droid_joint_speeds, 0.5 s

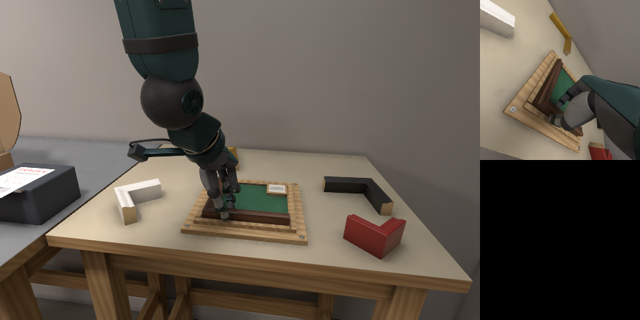R joints 20 45 127 -28 -24, 498 -156 33, -5 -24 -97, 100 -1 -5, 8, tips 15 30 124, 16 62 126, 7 45 63. Torso joints 730. Camera 98 -302 296, 89 28 -36, 31 -95 2

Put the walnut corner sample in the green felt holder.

[0.00, 0.00, -0.03, 0.05, 0.02, 1.00, 0.000, 0.000, 0.000, 0.000, 0.000, 0.000, 0.000, 0.000, 0.000, 0.000]
